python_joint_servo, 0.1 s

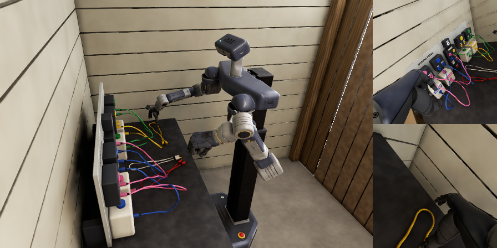R joints 87 62 -100 98 23 -83 88, 413 -488 40, 0 0 -100, 34 -94 0, 96, tips 15 -12 123, 24 106 124, 6 106 125, -10 40 66, -21 39 59. L joints 88 80 -34 84 108 -105 -20, 367 438 407, 12 -25 -96, -88 43 -22, 12, tips 15 -28 124, 16 -66 125, 6 -44 75, -10 -40 66, -21 -39 59. Torso joints 602. Base. Camera 623 1217 1014, -23 -83 -51, -97 25 2
right.servo_j([1.525, 1.076, -1.741, 1.709, 0.405, -1.445, 1.540])
right.gripper.move(0.096)
right.move_thumb(0.015, -0.012, 0.123)
right.move_index(0.024, 0.106, 0.124)
right.move_middle(0.006, 0.106, 0.125)
right.move_ring(-0.010, 0.040, 0.066)
right.move_little(-0.021, 0.039, 0.059)
left.servo_j([1.534, 1.401, -0.591, 1.462, 1.883, -1.834, -0.344])
left.gripper.move(0.012)
left.move_thumb(0.015, -0.028, 0.124)
left.move_index(0.016, -0.066, 0.125)
left.move_middle(0.006, -0.044, 0.075)
left.move_ring(-0.010, -0.040, 0.066)
left.move_little(-0.021, -0.039, 0.059)
torso.move(0.602)
base.move(0.000, 0.000, 0.000)

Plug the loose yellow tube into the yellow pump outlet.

right.servo_j([1.524, 1.111, -1.705, 1.749, 0.448, -1.490, 1.527])
right.move_middle(0.007, 0.106, 0.125)
right.move_ring(-0.010, 0.040, 0.065)
right.move_little(-0.021, 0.039, 0.060)
left.servo_j([1.535, 1.399, -0.592, 1.463, 1.882, -1.834, -0.344])
left.move_index(0.015, -0.066, 0.125)
